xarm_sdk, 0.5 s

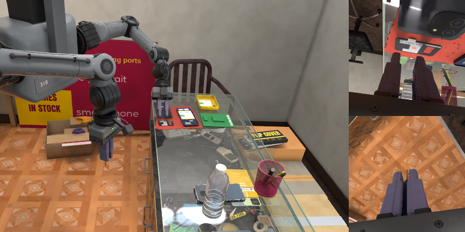R 439 -201 1109, 0 -1 -100, -1 -100 1, 9. L 407 303 1002, 37 -57 -73, 84 55 -1, 21. Base. Camera 895 -860 1723, -30 81 -50, 91 40 9
right.set_servo_cartesian([439.2, -200.7, 1109.5, 179.7, -0.2, -0.8])
right.set_gripper_position(81)
left.set_servo_cartesian([406.8, 303.1, 1002.1, -179.6, 43.0, 123.6])
left.set_gripper_position(190)
base.move(0.0, 0.0, 0.0)

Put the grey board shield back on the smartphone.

right.set_servo_cartesian([438.8, -200.8, 1109.4, 179.8, -0.2, -0.8])
right.set_gripper_position(0)
left.set_servo_cartesian([436.1, 256.9, 1002.6, -179.9, 43.1, 118.2])
base.move(-3.8, 6.6, 4.9)
